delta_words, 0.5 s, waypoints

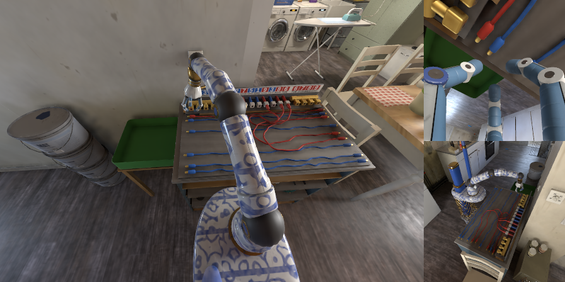R -119 526 632, -22 97 -1, 21 4 -98, 35, tips 0 -26 146, 22 13 146, -22 13 146. Base. Head -4 53. Camera 652, 0 80 60, 100 0 0

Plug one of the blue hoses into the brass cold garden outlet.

R left 1 down 49 tipaway 0t500500500i500500500m500500500 B500500500
